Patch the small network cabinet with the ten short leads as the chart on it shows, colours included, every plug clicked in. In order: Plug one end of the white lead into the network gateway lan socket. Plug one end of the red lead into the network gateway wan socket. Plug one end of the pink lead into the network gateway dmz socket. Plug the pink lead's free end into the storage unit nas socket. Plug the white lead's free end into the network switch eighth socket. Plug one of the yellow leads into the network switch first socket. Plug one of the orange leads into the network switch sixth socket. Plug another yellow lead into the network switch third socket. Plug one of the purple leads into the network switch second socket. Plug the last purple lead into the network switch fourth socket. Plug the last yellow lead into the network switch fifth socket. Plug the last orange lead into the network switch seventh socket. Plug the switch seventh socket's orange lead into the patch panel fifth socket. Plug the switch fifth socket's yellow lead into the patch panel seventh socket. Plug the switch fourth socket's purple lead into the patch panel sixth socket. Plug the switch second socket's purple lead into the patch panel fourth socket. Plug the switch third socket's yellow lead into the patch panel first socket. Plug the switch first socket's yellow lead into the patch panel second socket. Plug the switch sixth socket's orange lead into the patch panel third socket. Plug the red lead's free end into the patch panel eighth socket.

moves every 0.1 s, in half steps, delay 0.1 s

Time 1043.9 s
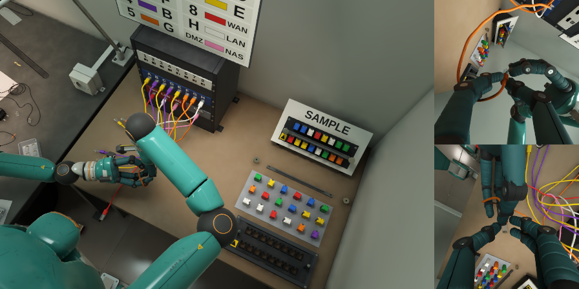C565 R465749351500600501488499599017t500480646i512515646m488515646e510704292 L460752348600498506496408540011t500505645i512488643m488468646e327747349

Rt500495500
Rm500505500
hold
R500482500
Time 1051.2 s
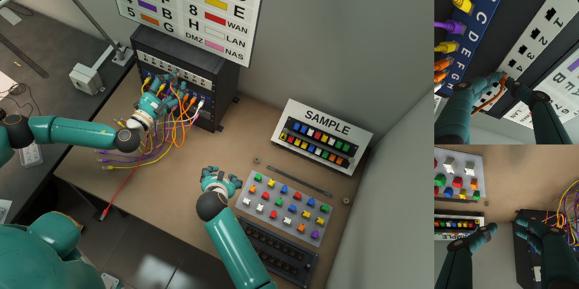C565 R517744340516577562403500525031t500475646i512523646m488523646e534692234 L480719407552493585451416523010t500504645i512485644m488467646e375722362

Lt500499497i500502501m500513500
Lt500527500i500489503m500509500
Lt500530499i500487503
Li500487502
Lt500505500i500496500
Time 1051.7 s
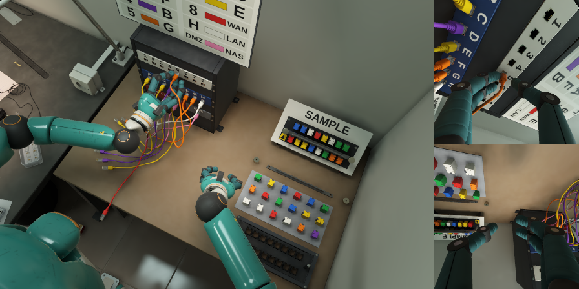C565 R517744339516577562403500525031t500475646i512523646m488523646e534692234 L480719406552493585451416523028t500522645i512478647m488476646e374722362

Lt500495501i500502499
hold
Li500503500
hold
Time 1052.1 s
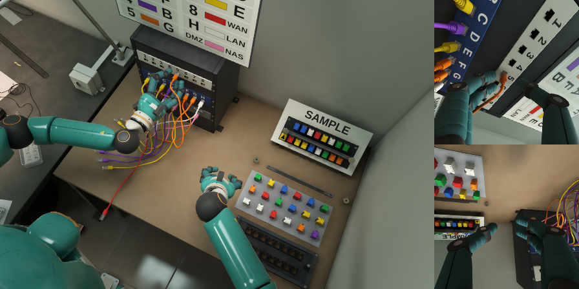C565 R517744339516577562403500525031t500475646i512523646m488523646e534692234 L480719406552493585451416523033t500526645i512476646m488476646e374722362

Lt500499500
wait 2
L498500496501500502500
L486500478509500518500
L473500462517500536500
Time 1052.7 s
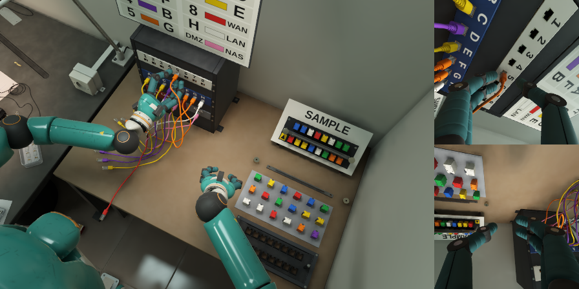C565 R517744339516577562403500525031t500475646i512523646m488523646e534692234 L479719406552493585453414522031t500525645i512477647m488476646e374722362

L471500470522500547500
L476502483528500553500
L480506492530500557500
L483504493529500559500
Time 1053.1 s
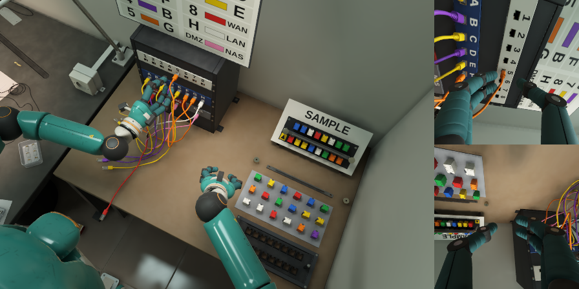C565 R517744339516577562403500525031t500475646i512523646m488523646e534692234 L473720400554498584493400502031t500525645i512477647m488476646e368715367

L482502491529500559500
L475504491527500556500e491448514
L451508485522500547500
L425510474516498530500
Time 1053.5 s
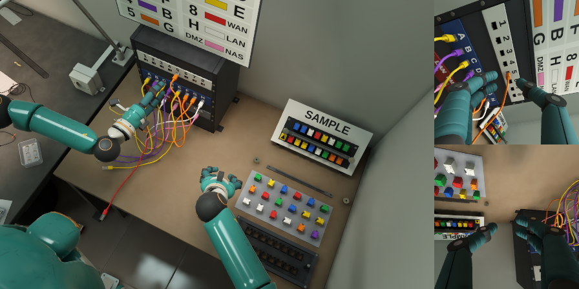C565 R517744339516577562403500525031t500475646i512523646m488523646e534692234 L469721398555502584530406483031t500525645i512477647m488476646e367707369

L419510457497498495500
L426504441480500461500
L427500430470500443500
L426500428469500442500
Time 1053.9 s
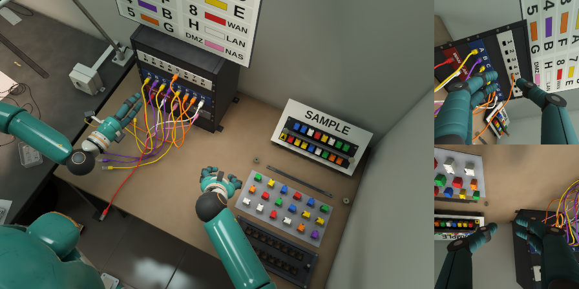C565 R517744339516577562403500525031t500475646i512523646m488523646e534692234 L450722385555501584515402492031t500525645i512477647m488476646e352711371

L429506451463498447500
L434512478454498454500
L442520506447496463500
L448524525443494469500e425498490
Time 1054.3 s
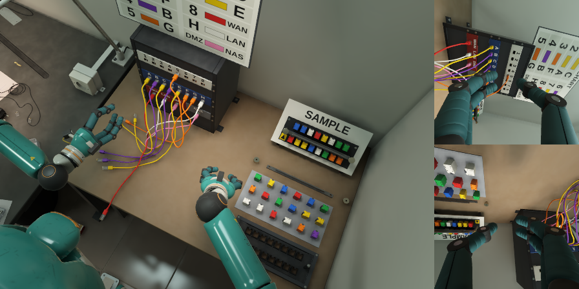C565 R517744339516577562403500525031t500475646i512523646m488523646e534692234 L435725379555511583482405525031t500525645i512477647m488476646e338719368

L452526534442492472500e425488490
L453528536443490473500e428484488
L451528535442486476500e430482487
L446524531442484476500
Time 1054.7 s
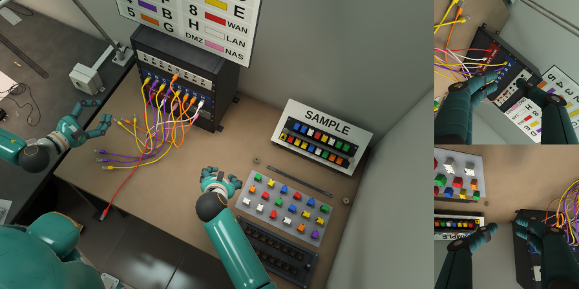C565 R517744339516577562403500525031t500475646i512523646m488523646e534692234 L426731386554532578463426556031t500525645i512477647m488476646e325717366

L442522528443480478500
L441524526442476480500
L444526527443472482500
L445526529445470486500
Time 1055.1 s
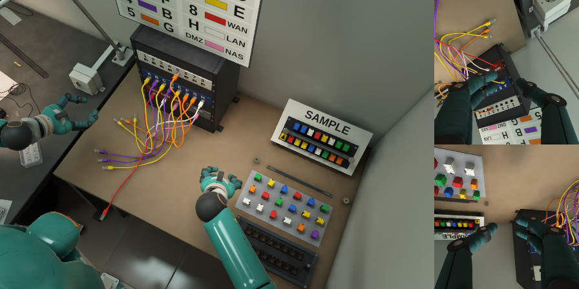C565 R517744339516577562403500525031t500475646i512523646m488523646e534692234 L413736392550555567443462573031t500525645i512477647m488476646e311712362

L446526531446468488500
L450526529447464489500
L470526511452458487500
L491524491460452485500
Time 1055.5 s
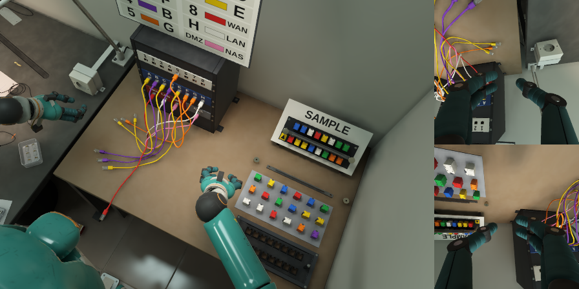C565 R517744339516577562403500525031t500475646i512523646m488523646e534692234 L402743398540576551420502560031t500525645i512477647m488476646e304708359

L506524477465450485500
L512522471467448484500
L516522469468446483500
L516522469469446484500
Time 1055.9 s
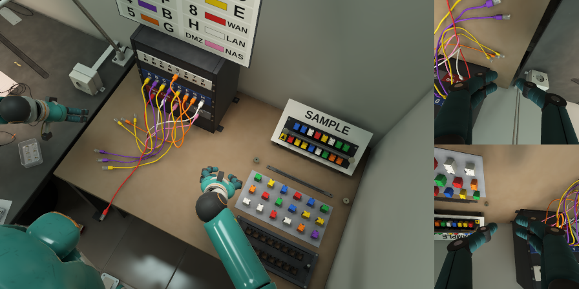C565 R517744339516577562403500525031t500475646i512523646m488523646e534692234 L403749392532584543406525522031t500525645i512477647m488476646e312715361

L514522470470444486500
L515522472471444488500
L516522471474442489500
L516522469474442489500
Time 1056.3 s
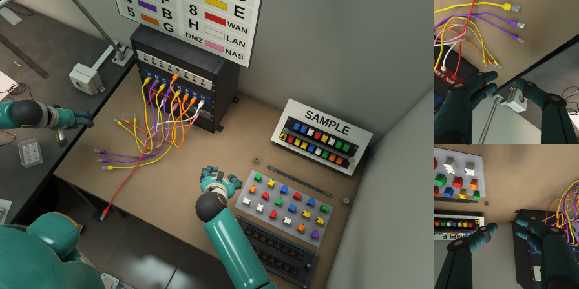C565 R517744339516577562403500525031t500475646i512523646m488523646e534692234 L406753386525590536408533481031t500525645i512477647m488476646e318721362

L514522470476442488500
L514522470477440490500e531508507
L514522470477440494500e524484517
L512522471477440494500e524482515
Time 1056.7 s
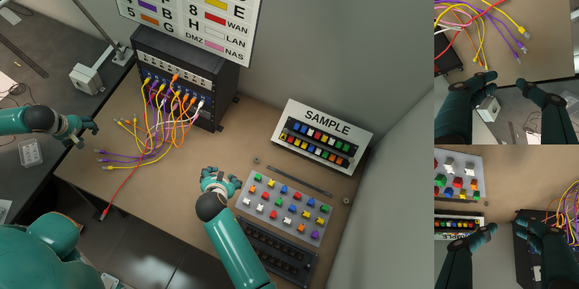C565 R517744339516577562403500525031t500475646i512523646m488523646e534692234 L409758379518594528429532437031t500525645i512477647m488476646e327727362

L514522470478438493500e523480513
L514522470479438495500e524484512
L514522470480438497500e525488509
L514524470481438499500e527500504
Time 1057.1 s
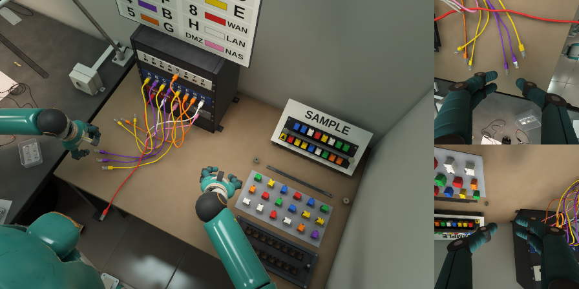C565 R517744339516577562403500525031t500475646i512523646m488523646e534692234 L412763372511598518466520408031t500525645i512477647m488476646e332723365

L515522472484436499500e527498504
L513524473484436499500e524504503
L508528480483438502500e518500504
L503534489484440504500e515506499
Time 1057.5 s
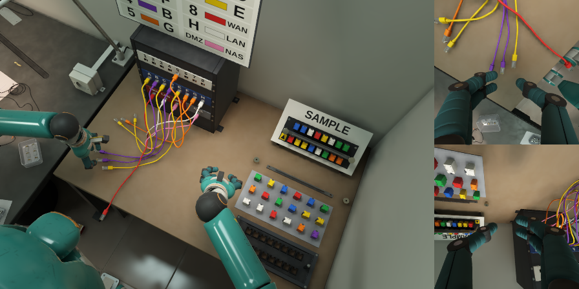C565 R517744339516577562403500525031t500475646i512523646m488523646e534692234 L415769366505600508513507401031t500525645i512477647m488476646e338723366

L504538498488448504500e510518493
L502544499492460502500
L500530500496478502500
hold
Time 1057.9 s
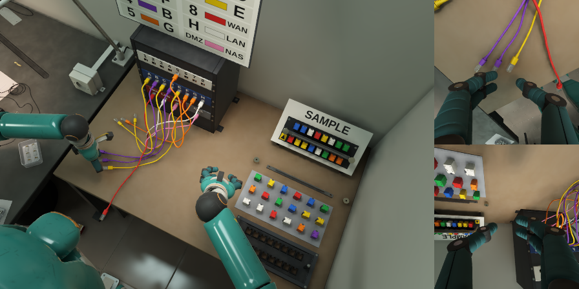C565 R517744339516577562403500525031t500475646i512523646m488523646e534692234 L415778365500600500547500411031t500525645i512477647m488476646e340727365

L500500500500500500500
hold
L500500500500504500500t500496500i500504500m500504500
L499502498499516498500i500505500
L497504495501528497500t500496500m500504500
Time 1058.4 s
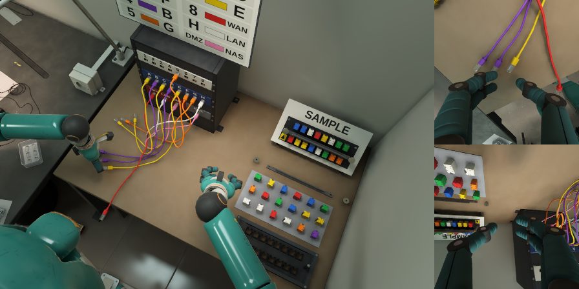C565 R517744339516577562403500525031t500475646i512523646m488523646e534692234 L415778365500600500546500411030t500524645i512477647m488477646e340727365

L495506494501534497500t500497499i500503499
L495508494499536498500t500487496i500510497m500510498
L496510493499538498500t500496499i500503499m500503499
L496514493501534497500t500491497i500508498m500508498
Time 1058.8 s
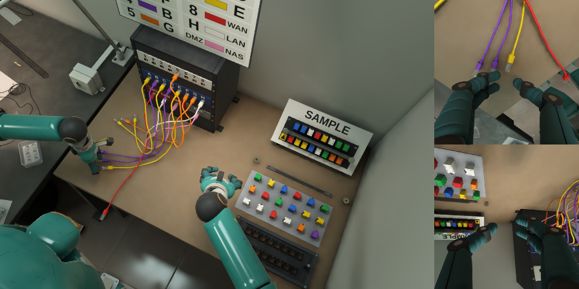C565 R517744339516577562403500525031t500475646i512523646m488523646e534692234 L414779363502600500520499402013t500514643i512485645m488484646e338726365

L497528495501522497500t500506503i500495502m500496502
L498544496500510500500m500496502
L500542500500504500500
L501530502m500498500
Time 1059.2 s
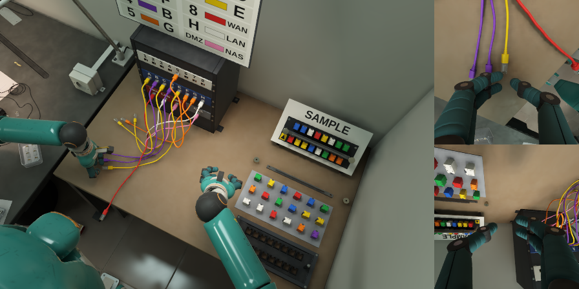C565 R517744339516577562403500525031t500475646i512523646m488523646e534692234 L414786362503600500505500400017t500518645i512483646m488483647e337729363

L500516500i500499500
Lt500501500
hold
hold
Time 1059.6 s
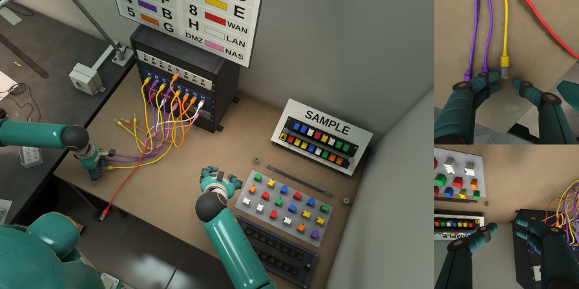C565 R517744339516577562403500525031t500475646i512523646m488523646e534692234 L414789362503600500505500400020t500518646i512482647m488482646e337730363

L505502504t500502500
L514500509
L518500509i500499500
L519500506m500499501
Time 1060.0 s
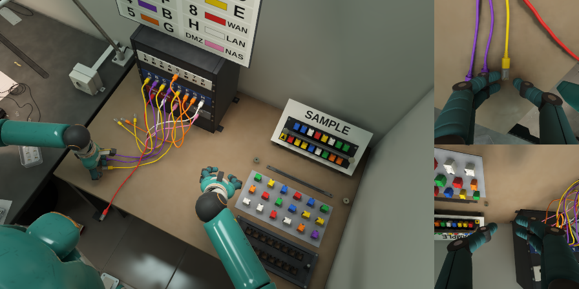C565 R517744339516577562403500525031t500475646i512523646m488523646e534692234 L415789363503600500505500400021t500520645i512482647m488482646e338730363

L520500503
L520500503
hold
Lt500499500m500499500
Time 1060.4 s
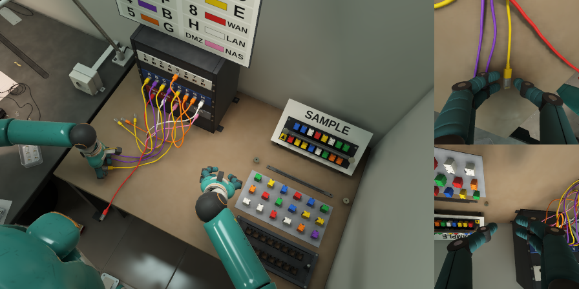C565 R517744339516577562403500525031t500475646i512523646m488523646e534692234 L419789364503600500505500400022t500520645i512481647m488482647e342730363

hold
hold
L497502499t500495500i500505500m500505500
L496502497500502500500
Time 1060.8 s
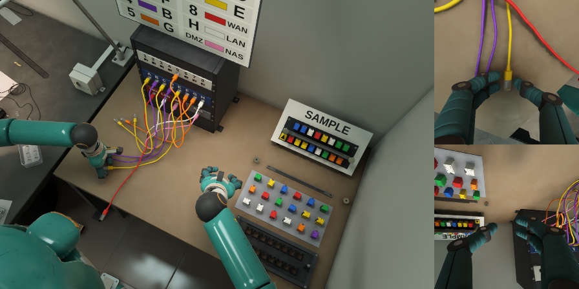C565 R517744339516577562403500525031t500475646i512523646m488523646e534692234 L420789364503600500505500400021t500519645i512481647m488482647e343730363

L496502497t500495500i500505500
Lt500495500i500505500m500505500
Lt500495500i500505500m500505500
Lt500501500i500502500m500505500
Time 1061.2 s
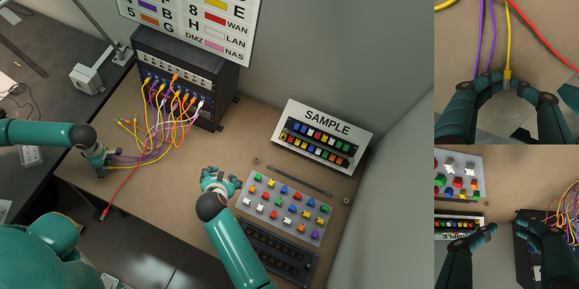C565 R517744339516577562403500525031t500475646i512523646m488523646e534692234 L419789364503600500504500400010t500514646i512487647m488486647e342730363

Lt500498499i500502499m500502499
Lt500494497i500505498m500504498
Lt500489496i500507497m500506497
Lt500489496i500507497
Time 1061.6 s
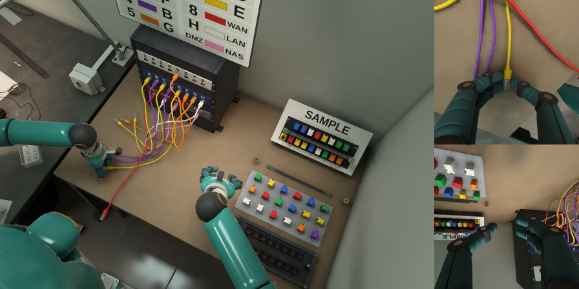C565 R517744339516577562403500525031t500475646i512523646m488523646e534692234 L419789364503600500504500400009t500514645i512488647m488488647e342730363

Li500508497m500507497
hold
R496500502502498499500t500496500i500504500m500505500 L500496500
R478504505509486491500t500494500i500506500m500506500 L500468500498506501500
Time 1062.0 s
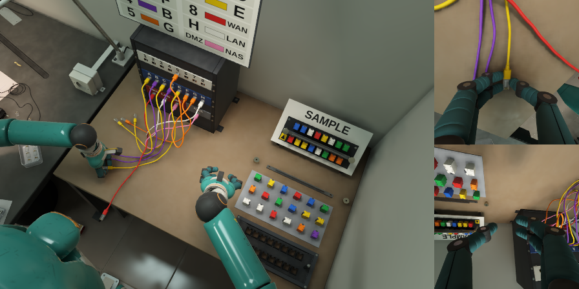C565 R517744339516577562403500525031t500475646i512524646m488523646e534692234 L419789364503600500504500400008t500512645i512488647m488488646e342730363

R455510510514472484500t500495500i500505500 L501438502500516500500
R438514512520460478500 L507424501500534500500e509452522
R430516517525454474500 L514426502498550501500
R425516517528452472500 L527432499499558503500
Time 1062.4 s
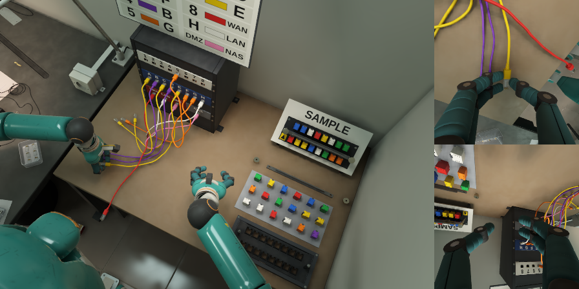C565 R506746342510567574401512503042t500470646i512529647m488529646e534697233 L420776364503600500486500401008t500512645i512488647m488488646e344721367

R423516518528452472500 L540438499501560502500
R423516518530454471500 L546442498501560502500
R422516518533456472500 L547442500499560503500
R420518519535458473500 L547442500499560503500
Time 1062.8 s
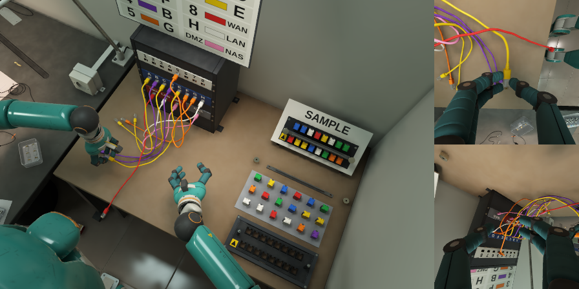C565 R491748346497551586408533477042t500470646i512529647m488529646e533705234 L427764364502600500448500414008t500512645i512488647m488488646e352715370

R423516520538458473500 L545444499500558500500
R421516521540460472500 L538452500500550500500e539444505
R419518522542462473500 L530462500501538502500e531444504
R417518523543462475500 L516478501500520500500e516470501
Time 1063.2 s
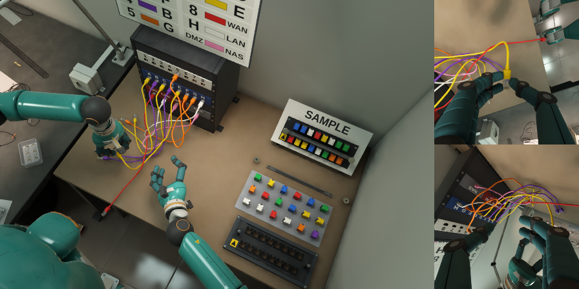C565 R473752351476529593428559463042t500470646i512529647m488529646e528722236 L437752363500600499417500444008t500512645i512488647m488488646e363705371

R419518522544464477500
R429514519540472481500
R442514514531480486500 L498502501500500500500
R467506510519488492500 L500500500
